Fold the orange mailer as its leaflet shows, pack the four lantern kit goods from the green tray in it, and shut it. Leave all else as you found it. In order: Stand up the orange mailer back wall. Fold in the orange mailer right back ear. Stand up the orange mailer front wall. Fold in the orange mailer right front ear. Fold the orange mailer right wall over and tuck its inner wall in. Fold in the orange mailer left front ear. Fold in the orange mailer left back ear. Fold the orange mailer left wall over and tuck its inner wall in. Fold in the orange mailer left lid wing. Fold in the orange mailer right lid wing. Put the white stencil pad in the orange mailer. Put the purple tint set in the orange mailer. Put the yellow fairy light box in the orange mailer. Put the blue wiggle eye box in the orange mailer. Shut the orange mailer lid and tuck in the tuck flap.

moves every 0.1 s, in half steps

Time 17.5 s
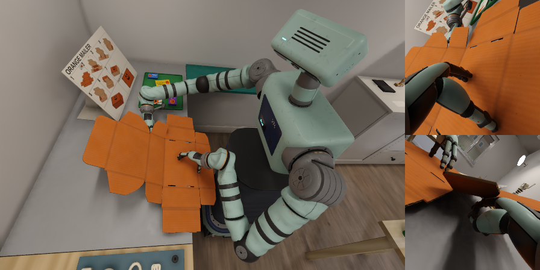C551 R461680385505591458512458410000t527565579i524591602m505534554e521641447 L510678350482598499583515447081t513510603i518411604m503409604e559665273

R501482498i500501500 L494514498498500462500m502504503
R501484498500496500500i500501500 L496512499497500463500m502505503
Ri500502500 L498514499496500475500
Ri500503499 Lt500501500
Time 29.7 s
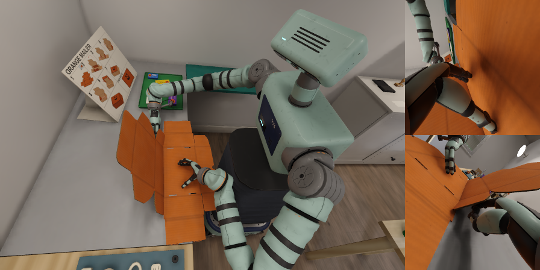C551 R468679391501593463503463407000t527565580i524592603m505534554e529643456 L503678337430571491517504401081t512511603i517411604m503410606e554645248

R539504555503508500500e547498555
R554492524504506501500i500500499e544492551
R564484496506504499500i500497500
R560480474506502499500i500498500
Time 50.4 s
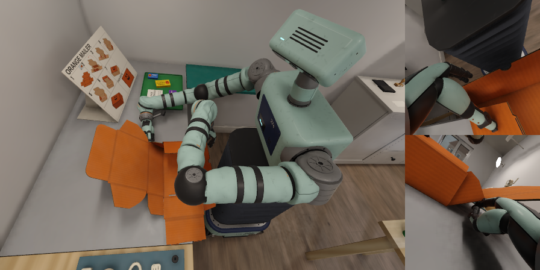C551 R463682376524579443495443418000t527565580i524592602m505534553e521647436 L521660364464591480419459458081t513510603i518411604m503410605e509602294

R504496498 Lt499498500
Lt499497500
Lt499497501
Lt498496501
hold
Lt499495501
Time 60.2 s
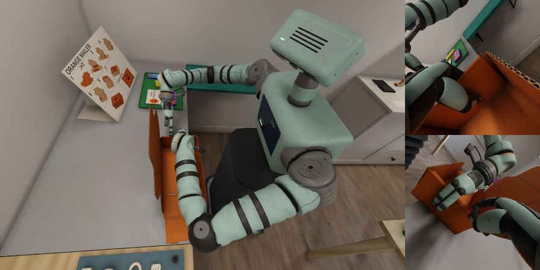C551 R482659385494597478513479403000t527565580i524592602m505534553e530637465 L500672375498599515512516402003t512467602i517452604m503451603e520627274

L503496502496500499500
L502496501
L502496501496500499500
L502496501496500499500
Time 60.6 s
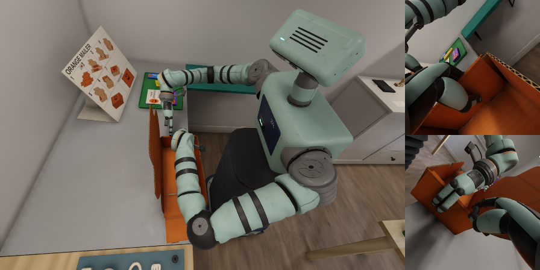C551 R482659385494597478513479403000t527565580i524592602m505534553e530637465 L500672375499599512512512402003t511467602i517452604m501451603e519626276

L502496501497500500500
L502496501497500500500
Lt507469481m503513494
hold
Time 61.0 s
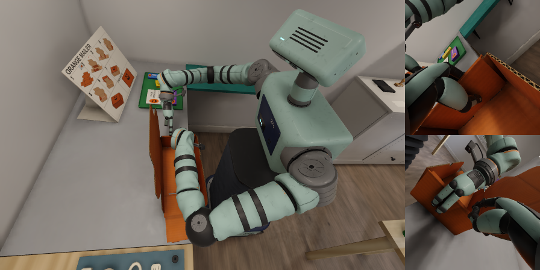C551 R482659385494597478513479403000t527565580i524592602m505534553e530637465 L500671375499599510512510401003t512467602i517452604m503452603e518625277

hold
hold
R504502501500502500500 L504498498502500501500t505471483i500519490m498512493
R506508502500504500500 L502498497504500501500t504477489i500514494m498510495
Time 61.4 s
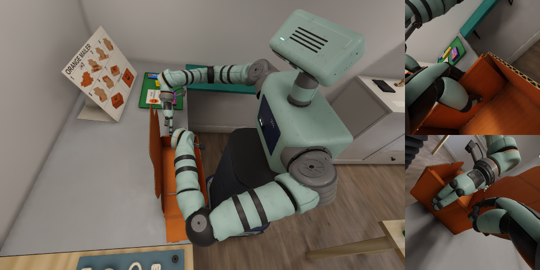C551 R482659385494597478512479403000t527565580i524592602m505534553e531637465 L500672375499599511512511401003t513468603i517452604m506452604e518626277

R505510503500506500500 L501498498504500501500t503484493i500510496m498507496
R503510502500506500500 L501500498504500501500t502491497i500505498m498505497
R502512504e510516497 L502500497507500500500t501494498i499503499m499504497
R503514507502502501500 L502500497510500503500t501497499i499501500m499502499
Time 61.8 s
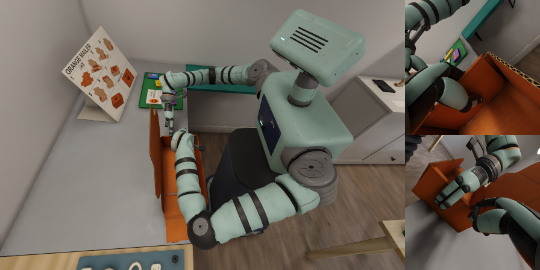C551 R482662386494597478509479403000t527565580i524594601m505534553e533640465 L500672375499599515512515402005t513469603i518451604m503451604e519627275

R500516507 L502500497510500503500t501498500i500501500m500502499
R501518506502500501500 L502500497510500503500t501499500m500501500
R500516503i500493503 L500502497512500501500t501499500
Ri501490505 L500502497510500500500t501499500i500501500m500501500
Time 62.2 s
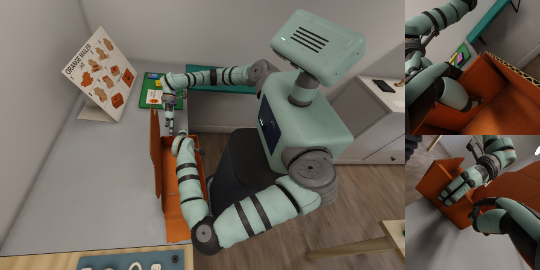C551 R482664388493597477508477403000t527565580i524601598m505534553e535641466 L500672375497597523511523403007t513470603i518450605m503451604e522631273

Ri501488505 Li499500500
Ri501487506 Lt499500500i500499500m500499500
Ri501486506 Lt500501500i500499500
Ri500485506 Lt500502500i500498500m500498500
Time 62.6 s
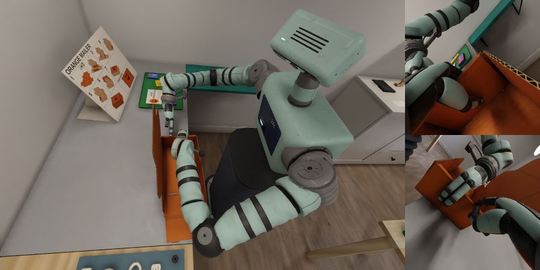C551 R482664388493597476508477403000t527565580i525601598m505534553e535642465 L500672375497597525512525404009t513471604i518449605m503450604e523631272

Ri500484507 Lt500503500i500497500m500497500
Ri500482507 L501496498502500501500t500503500
Ri500481507
Lt500503500i500498500m500498500
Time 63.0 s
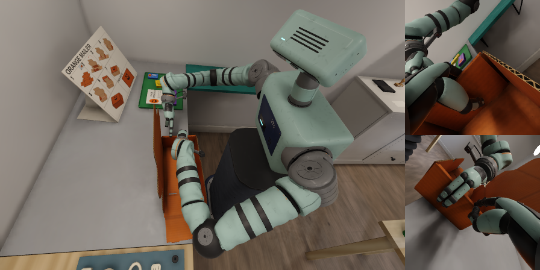C551 R482664388493597476508476403000t527565580i525600599m505534553e535642465 L500672375497597526511526404015t513474604i518446605m503447604e523632272

Ri500480507 Lm500498501
Ri499479507 L502498501t500503501m500498501e507512505
Ri499478507 Li500499501m500498501e522542511
Ri499479506 Le537568517
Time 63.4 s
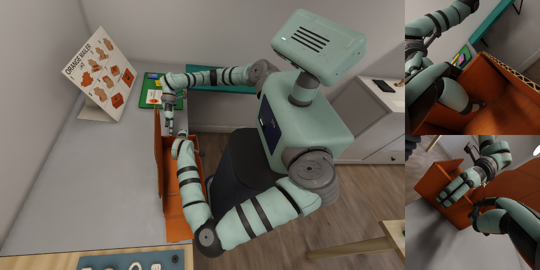C551 R482663388494597475508476403000t527565580i525598600m505534553e535641465 L500672375497597526511526404020t512477604i518445605m503445605e525636273

Ri499479506 Le546578525
Ri499478506 Le549578535
Ri499477506 L500494500t500501500i500499500m500499500e547570541
L500466500t500507500i500493500m500493500e516528526
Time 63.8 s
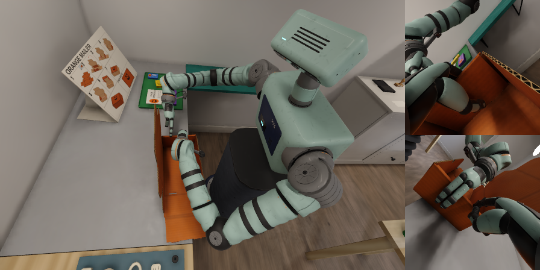C551 R482663387494597475508476403000t527565580i525596600m505534553e535641465 L500672375497597526511526404021t512477605i518444606m503444605e536652280

Ri499476506 L500430500t500508500i500492500m500492500e480484508
R502502497 L500414500
R504488491i498476506 L502416497
R502476494i498478504 L513442460496498499500
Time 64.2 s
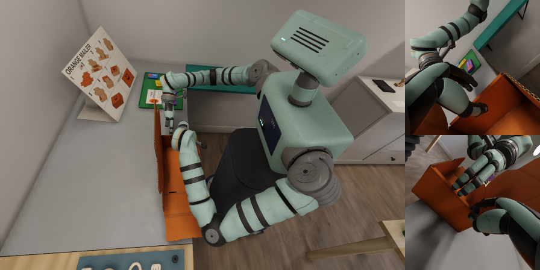C551 R482661386494597476508477403000t527565580i524586604m505534553e534640465 L500655375497597526512526404036t512485605i518436606m503436605e529646280

R502468501507498500500i498483502 L526472418490496497500
R502466511507498497500i499494501 L532484400488496496500e526476415
R501470523508498496500i501513498 L533486396488496496500e536474415
R501476530508496496500i502519497 L534488397487496498500e542468414
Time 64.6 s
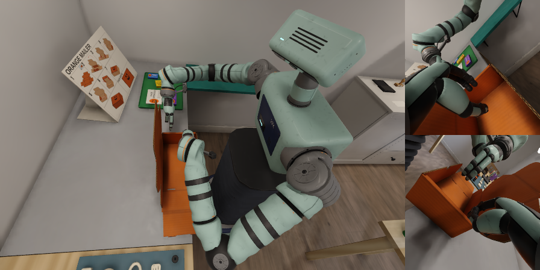C551 R482655389495598481509481402000t527565580i523575606m505534553e532634468 L506651354497598518516518403037t512485605i518436606m503436605e534640262

R500480532507498493500 L534490397488496496500e549464414
R500482532507498493500i501509497 L534496397491496496500e562468416
R500482527506496495500 L531500397e580472419
R514484500505498496500 L534504397500498500500e599478423
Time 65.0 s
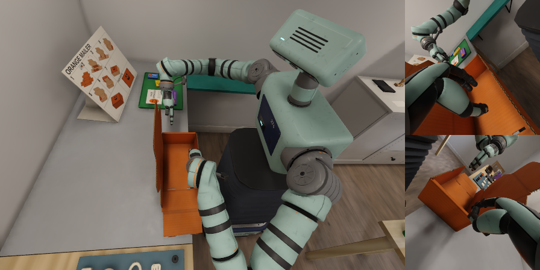C551 R482652397500599486510486402000t527565580i525591602m505534553e531629471 L513650331498599512519512402037t512485605i518436606m503436605e549633243

R532486469504498498500 L537510396504496501500e618482431
R540488455504498501500 L538516395507496500500e628482444
R538486453 L538518395509498501500e631480458
R538486453503500500500 L537518396509498501500e626484474
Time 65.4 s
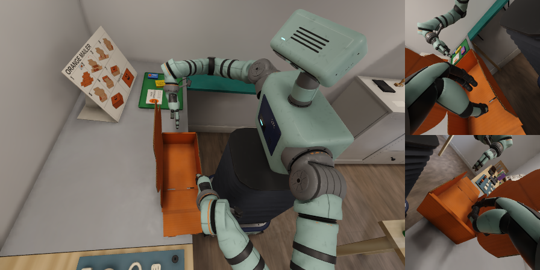C551 R489649388500599489511489401000t527565580i525592602m505534553e529628469 L521652309496598518521518404037t512485605i518436606m503436605e577629230

R538488453503498500500 L536518398509496501500e615490491
R538488453503498500500 L537518396509496501500e608494501
R536488457503500500500 L536516401507498500500e590498508
R523490472 L524508436504498501500
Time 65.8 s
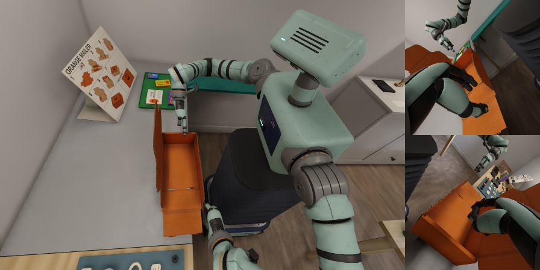C551 R497647378501600492511492401000t527565580i525592602m505534553e524627465 L528656286494597525522526406037t512485605i518436606m503436605e602628230

L509504477
hold
hold
hold
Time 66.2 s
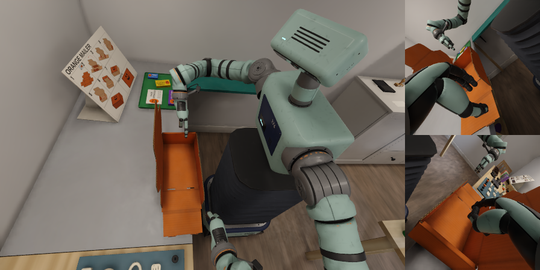C551 R498647377501600491511491401000t527565580i525592602m505534553e524627464 L529657283494596526523526406037t512485605i518436606m503436605e604628231

hold
R503498502
L503498502
hold
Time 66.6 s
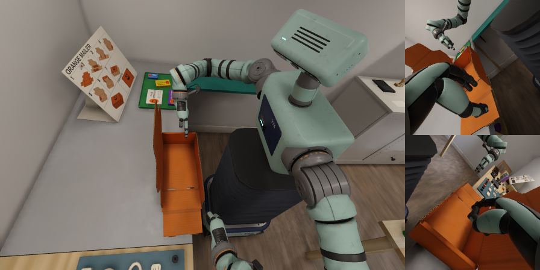C551 R498647377501600491512491401000t527565580i525592602m505534553e524627465 L529657283494597525523526406037t512485605i518436606m503436605e604628230

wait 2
Rt500499501i499501500m500500501
Rt500485515i498505497m500500510
Rt497452527i496512493m499514533
Rt490421517i495515490m499547543
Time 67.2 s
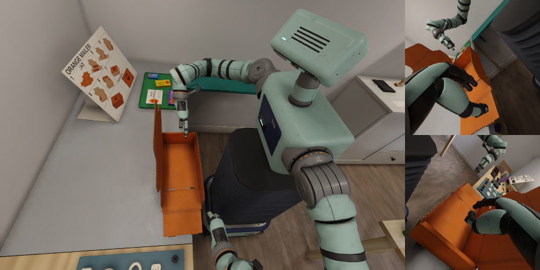C551 R498647377501600491511491401002t527551595i523597599m505534566e524627465 L529657284494597525523526406037t512485605i518436606m503436605e604628230

Rt487420496i495513490m499569528
Rt492444484i497507494m499565505
Rt494473485m500538492
Rt498490492
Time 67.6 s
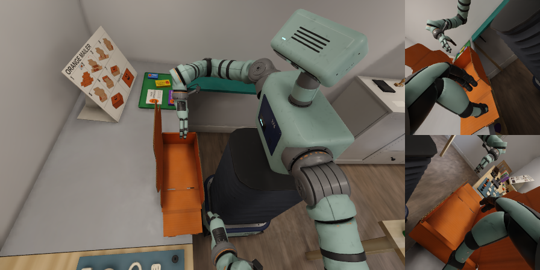C551 R498647377501600491511491401080t516472592i518609590m503606593e524627465 L529657284494597525523526406037t512485605i518436606m503436605e604628231

hold
Lt502500500i500498500
Lt521489499i501488500m500492502
Rt496500499 Lt540471490i502468494m500472501
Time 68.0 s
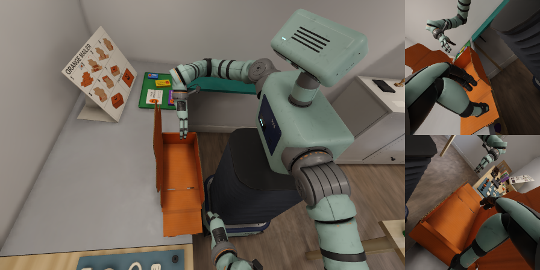C551 R498647377501600491511491401080t515469590i518609590m503610591e524627465 L529657284494597525523526406038t518484605i518433606m503434606e604628231

Rt498500499 Lt542454476i504452481m500454493
Lt523445464i503461480m501451484
Lt496450464i503475482m501466483
Lt486469478m500483488
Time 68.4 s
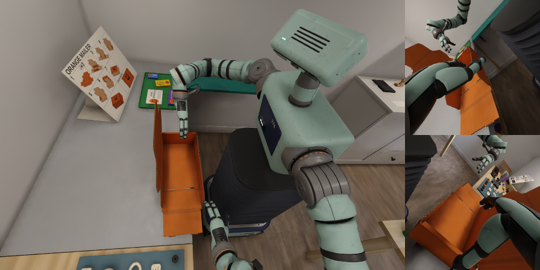C551 R498647377501600491511491401080t513469589i518609590m503610591e524627465 L529657284494597525523526406031t560427571i522385587m504381595e604628231

Lt495490492
Lt497502504i501504504m500513509
Lt495509511i501512511m500559514
Lt486513514i502518514m501587486
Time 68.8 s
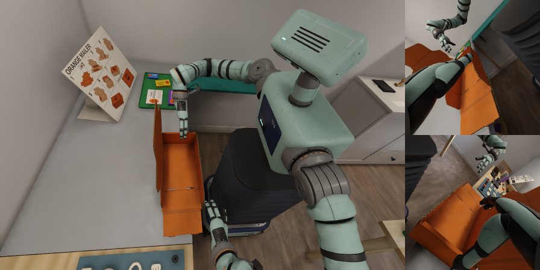C551 R498647377501600491511491401080t513469589i518609590m503610591e524627465 L529657284494597525523526406015t550418568i523386588m503395602e604628231

Lt480514511i501519513m501572457
Lt483510506m501534451
Lt489506502i500508504
Lt495502499i500505502
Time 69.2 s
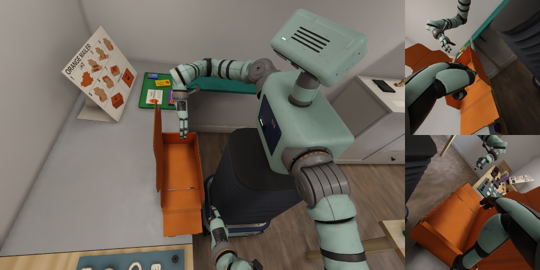C551 R498647377501600491511491401080t513469589i518609590m503610591e524627465 L529657284494597525523526406000t529432579i524404601m505467557e604628231

Lt499503501m500500496
R502498497t500504504i500496504m500496504 L503500502500498500500i500502501
R503502482503500500500t500509508i500491508m500490508 L507510507500492500500t500502501
R502506470504502501500t500511509i500489509m500488509 L511520513502488501500
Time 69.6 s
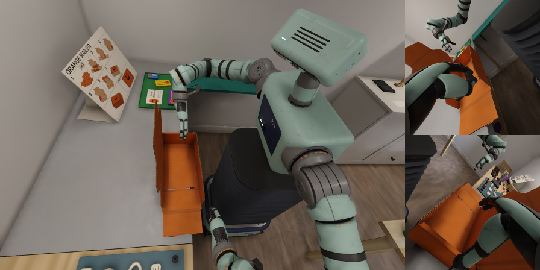C551 R498647375501600492511492401080t513472592i518606593m503606594e523627463 L530658284493597525526526407000t528434580i524407602m505467553e606629231

R503508465504502501500t500509507i500487509m500488509 L512522514503488502500
R504508466504502501500t500506504i500487508m500488508 L512522514503486502500
R503508468504502501500t500504502i500492504m500495503 L511522515503486502500
R502508467504502501500t500505502i500494502m500494502 L511522515503486500500
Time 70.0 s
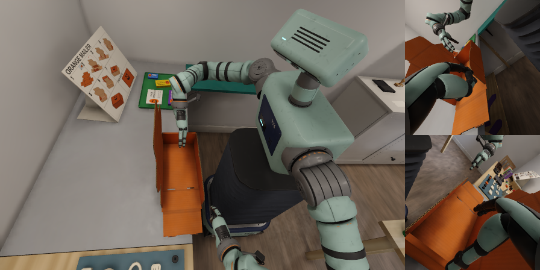C551 R498650367501600496510496401080t513482599i518592603m503593604e518628456 L532664287489596527535529411000t527434579i524408602m505467553e612635236

R500510468503502502500t500506503i500498501m500497501 L511522515503486500500
R501522474503502502500t500503501m500499500e494522471 L510522514503488502500
R503550482t500499499i500497502m500497501 L511524513503488502500
R500574490t500502501i500499500m500499500 L512522514502486501500
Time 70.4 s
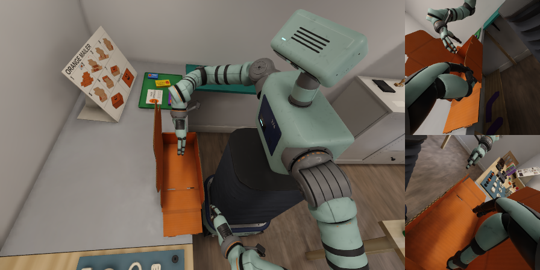C551 R498657361500600499509499400080t513486601i518589604m503590605e517633450 L534670290486595528543532416000t527434579i524408602m505467553e618640241

R498590496i500499500 L511522515502486501500
R497592500t500499500i500502499 L511522515503488502500
R500578500t500502501i500502499 L512522514503486502500
R502556501t500504501i500499500m500499500 L509518511502488501500
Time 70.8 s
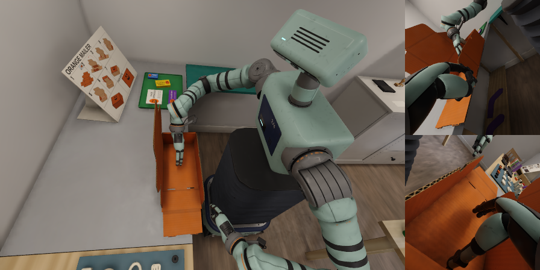C551 R497677360501600499509499400080t513487602i518589604m503589605e524644448 L536675293482594529552534422000t527434579i524408602m505467553e625644248

R502524501i500499501m500499501 L505508506
hold
R500512503t501504501i500498501
Rt501505502
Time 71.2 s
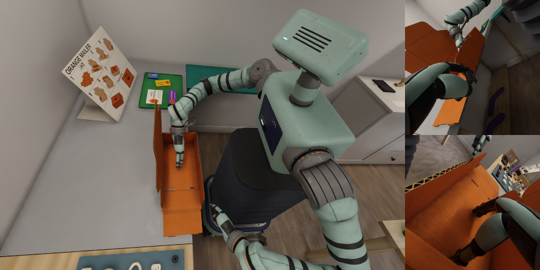C551 R497678360500600497509497400080t512489603i518588605m503591604e525645448 L536677294481594528553534423000t527434579i524408602m505467553e626645250

Rt501504501i500499500m500498501
Rt501503501
Ri500501500 L499496502
hold
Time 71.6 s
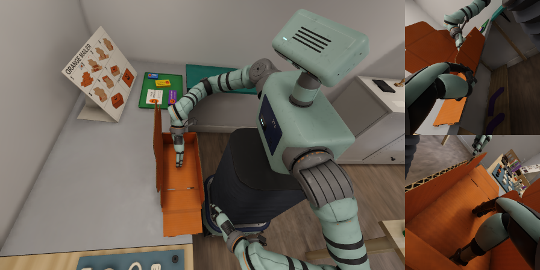C551 R497678360500600497509497400080t512488603i518588605m503590604e525645448 L536677294481594528553534423000t527434579i524408602m505467553e626645250

Rt501502501
hold
hold
Rt500505502i500499501 L471506521500502500500
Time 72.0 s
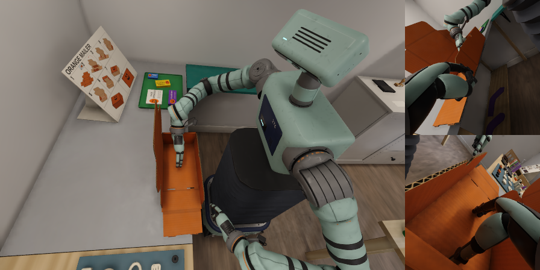C551 R497678360500600497509497400080t512488603i518588605m504590604e525645448 L536677294481594528553534423000t527434579i524408602m505467553e626645250

L442512537500506500500e426542494
L433508526498514499500e407532483
L430500509497522498500e395514472
L430496509496528499500
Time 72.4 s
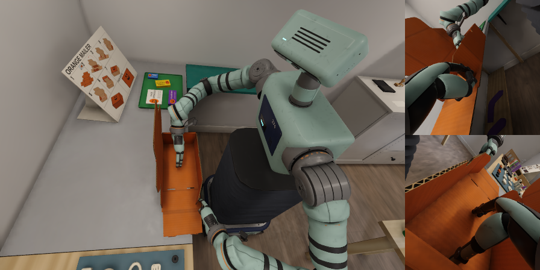C551 R497678360500600497509497400080t512489603i518587605m503590604e525645448 L522679299485594529545533417000t527434579i525408602m505467553e606652246

L434494520496530499500
L440494533497532498500
L446494545497532498500
L461494555496532495500i499499499
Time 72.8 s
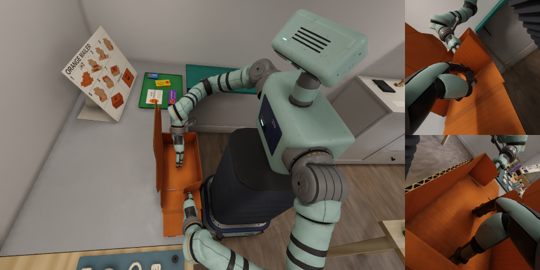C551 R497678360500600497509497400080t512489603i518587605m503590604e525645448 L509679306494595529524530407000t527434579i525409602m505467553e581652244

L475496563497532490500i499498499
L490496562498532486500
L505496558498530486500
L526496553498520489500e465506522
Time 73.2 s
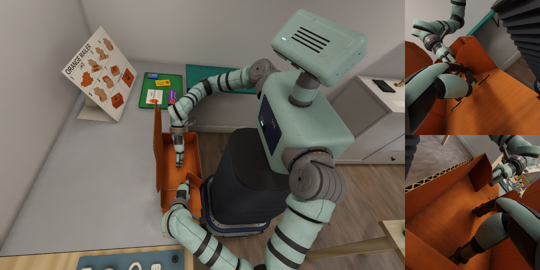C551 R497678360500600497509497400080t512489603i518587605m503590604e525645448 L507679319510596526503526404000t527434579i523408602m505467553e562650249

L542496545499512492500
R502512501 L530496526
L507496505i501498499
L476490468502492504500
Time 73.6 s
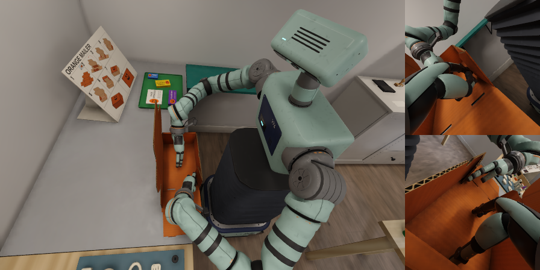C551 R497678360500600497509497400080t512489603i518587605m503590604e525645448 L512678325515596525498526403000t527434579i523407602m505467553e561652250

L458480435503482510500i501499500
L472474421502474514500
L493476417504470515500i500501501
L487488412506476512500e558496477
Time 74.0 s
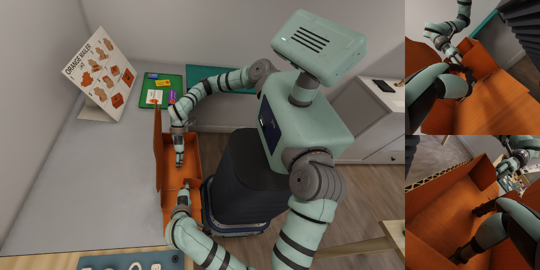C551 R497678360500600497509497400080t512489603i518586605m503590604e525645448 L506674309501596529513529405000t527434579i524406602m505467553e571648243

L467502408509482509500e530500492
L455510409508486506500i500501500e507498497
L445512415507490505500
L430512440505492503500
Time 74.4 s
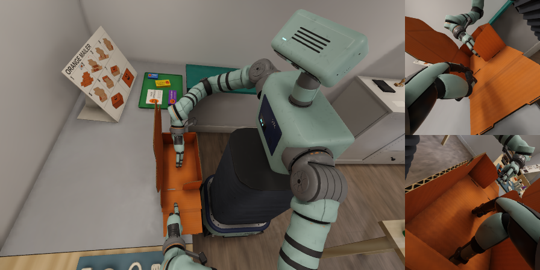C551 R497678360500600497509497400080t512489603i518586605m503590604e525645448 L498675291493594535521535409000t527434579i524408602m505467553e573647242

L418512466503494502500
L430512499
L453510525
L490508542
